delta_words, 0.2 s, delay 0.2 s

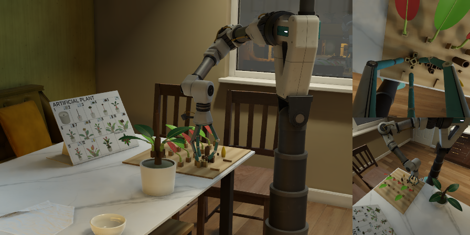R 117 642 2099, 0 100 0, 68 0 74, 51, tips 0 -32 200, 27 16 200, -27 16 199. Base. Camera 698, 0 22 98, 100 -1 0

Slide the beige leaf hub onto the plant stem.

R down 27 near 2 tipaway 0 open 1t500500500i500500500m500500500 B500500500
